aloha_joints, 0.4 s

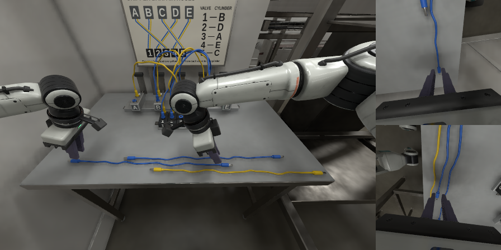R joints 104 11 -104 99 100 -101 -5, 399 -100 63, 1 -41 -91, 100 0 1, 20. L joints 107 62 -109 113 80 -102 -40, 416 399 64, 0 41 -91, -100 -2 -1, 21. Torso joints 308. Base. Head 0 43. Camera 153 0 443, 73 0 -68, 0 -100 0
[1.867, 1.082, -1.904, 1.970, 1.397, -1.773, -0.697, 0.16, 1.820, 0.199, -1.822, 1.730, 1.738, -1.763, -0.091, 0.16, 0.308, 0.000, 0.000, 0.000, 0.000, 0.749]

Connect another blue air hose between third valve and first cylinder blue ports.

[1.863, 1.080, -1.911, 1.982, 1.382, -1.780, -0.700, 0.16, 1.816, 0.192, -1.826, 1.727, 1.736, -1.771, -0.099, 0.16, 0.308, 0.000, 0.000, 0.000, -0.001, 0.749]
